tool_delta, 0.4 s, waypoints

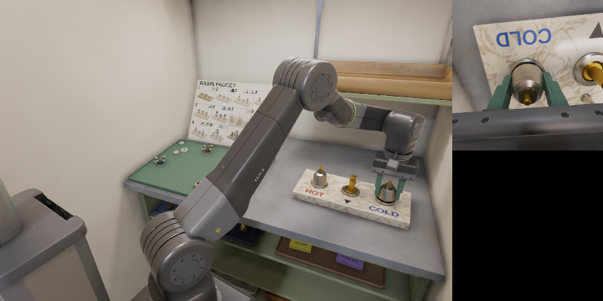R 464 550 706, 0 100 0, -86 0 51, 44. Camera 609, -3 47 88, 100 6 0

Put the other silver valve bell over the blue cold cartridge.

R500500507500500500511
